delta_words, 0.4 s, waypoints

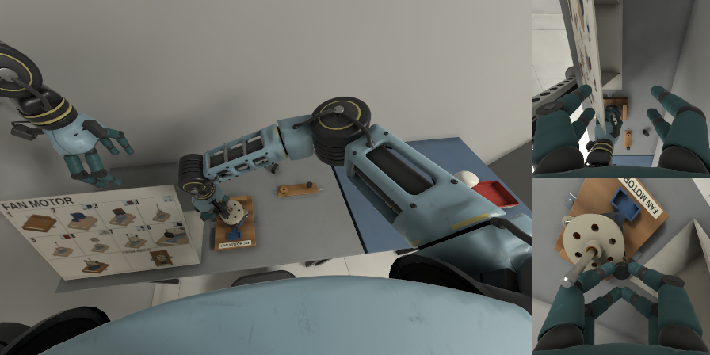R -171 544 232, -6 100 6, -69 0 -72, 15, tips 19 -15 130, 19 16 131, -19 5 127, -19 -5 126. L -359 337 252, 0 100 0, -11 0 99, 77, tips 18 47 131, 19 -47 131, -19 -47 131, -19 46 131. Base. Head -8 57. Camera 1453, 0 84 54, 100 0 0

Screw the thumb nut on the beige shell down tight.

R left 4 away 4 tipaway 0 open 1t500498500i500502500m500502500r500498500 L left 1 down 1 away 1 tipaway 0 close 1t500500500i500500500m500500500r500499500 B500500500
